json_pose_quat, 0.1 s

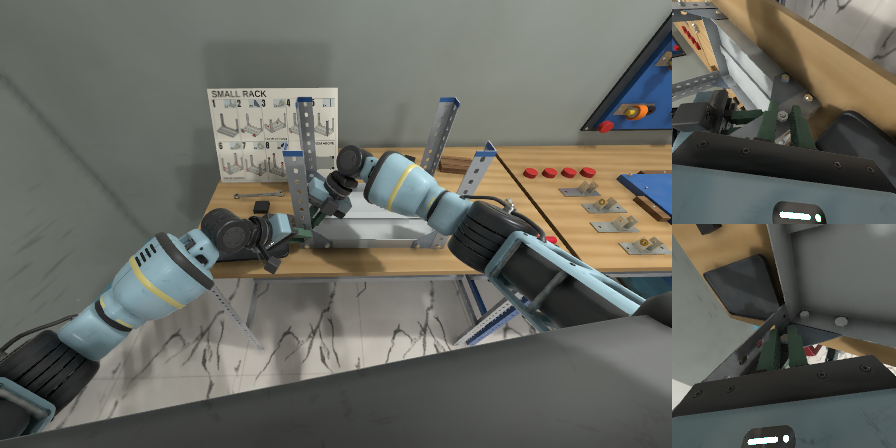R 577 -12 81, -13 62 -77, -14 -78 -61, 12. L 545 1 76, 33 -68 -65, 13 72 -68, 18. Base. Head -10 49. Camera 140 -13 577, 65 -11 -75, -17 -99 0
{"right": {"position": [0.577, -0.012, 0.081], "rotation": [0.326, -0.940, 0.043, 0.084], "gripper": 0.012}, "left": {"position": [0.545, 0.001, 0.076], "rotation": [0.182, -0.003, 0.910, -0.374], "gripper": 0.018}, "base": [0.000, 0.000, 0.000], "head": [-0.172, 0.850]}

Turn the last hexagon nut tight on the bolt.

{"right": {"position": [0.577, -0.011, 0.081], "rotation": [0.327, -0.940, 0.043, 0.084], "gripper": 0.000}, "left": {"position": [0.544, 0.000, 0.075], "rotation": [0.189, 0.013, 0.933, -0.306], "gripper": 0.000}, "head": [-0.175, 0.850]}
